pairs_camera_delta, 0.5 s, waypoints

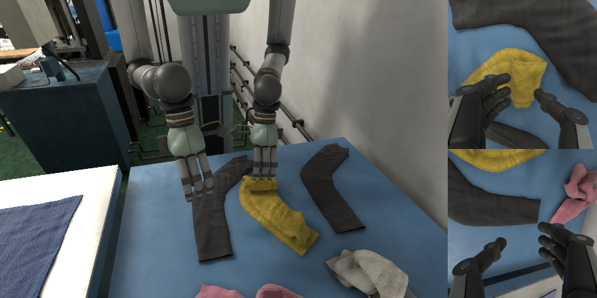R -67 85 534, 15 94 30, 32 24 -91, 50, tips 0 -35 145, 23 32 146, 0 33 147, -23 33 146. L 108 66 682, -4 96 28, -6 -29 96, 36, tips 0 27 144, 23 -27 146, 0 -26 146, -23 -26 146. Base. Camera 1378, -2 -78 -62

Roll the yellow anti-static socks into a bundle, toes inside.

R: grip=+1 thumb thumb_x=+0 thumb_y=-1 thumb_z=+0 index index_x=+0 index_y=+1 index_z=+0 middle middle_x=+0 middle_y=+0 middle_z=+0 ring ring_x=+0 ring_y=+0 ring_z=+0 | L: position x=-3 y=+13 z=+18 rotation rx=-4.1 ry=+5.2 rz=+2.0 grip=+2 thumb thumb_x=+0 thumb_y=+1 thumb_z=+1 index index_x=+0 index_y=-1 index_z=+0 middle middle_x=+0 middle_y=-1 middle_z=+0 ring ring_x=+0 ring_y=-1 ring_z=+0 | base forward=+0 left=+0 turn_left=+0.0
